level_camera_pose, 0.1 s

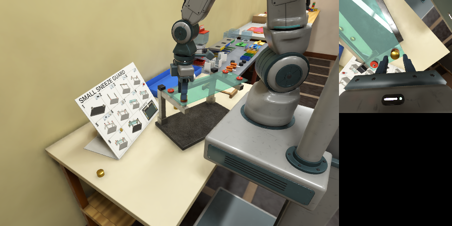R 39 374 683, -3 100 3, 16 4 -99, 41. Base. Camera 630, -1 56 83, 100 2 0
R510594421497600503516504401041 B500500500

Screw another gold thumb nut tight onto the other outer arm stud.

R502587418497600503529503404041
